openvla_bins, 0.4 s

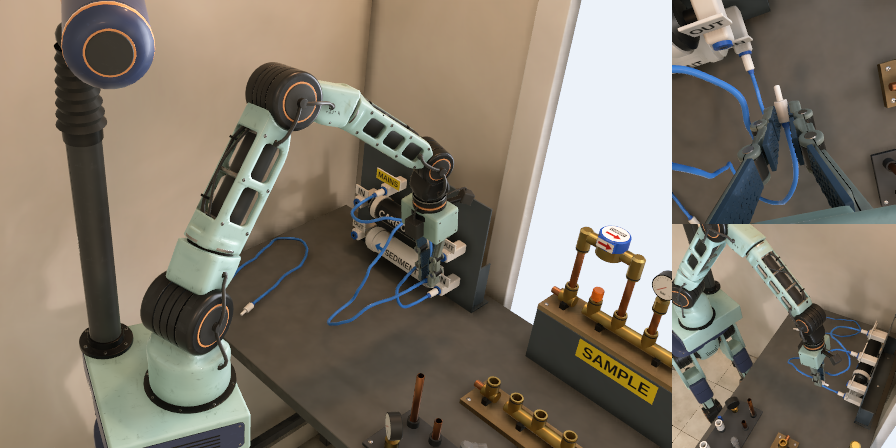R 186 99 1737, 6 76 64, 65 46 -61, 12. Base. Camera 1226, 6 -82 -56

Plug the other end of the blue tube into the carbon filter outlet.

117 112 159 128 122 124 1 128 128 128
